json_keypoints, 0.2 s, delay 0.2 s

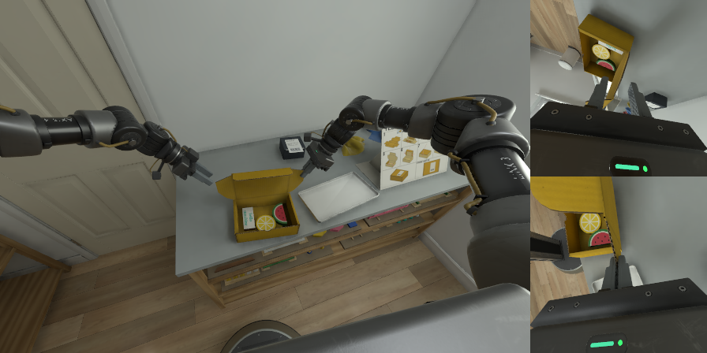R 604 -260 999, -1 51 -86, 100 2 0, 2. L 605 88 1046, -8 -60 -80, 99 7 -15, 36. Base. Head -11 46. Camera 128 -16 1519, 68 -13 -72, -19 -98 0
{"right": {"points": [605.2, -321.6, 1102.0, 593.1, -260.1, 999.1, 615.2, -259.6, 999.2]}, "left": {"points": [614.7, 160.0, 1141.6, 633.2, 90.4, 1041.6, 577.5, 86.5, 1049.9]}, "base": [0.0, 0.0, 0.000], "head": [-0.195, 0.807]}

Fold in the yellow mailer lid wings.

{"right": {"points": [605.6, -321.6, 1101.1, 594.2, -260.3, 998.1, 614.5, -259.8, 998.1]}, "left": {"points": [610.2, 149.8, 1139.2, 639.4, 87.7, 1036.3, 579.9, 88.3, 1036.2]}}
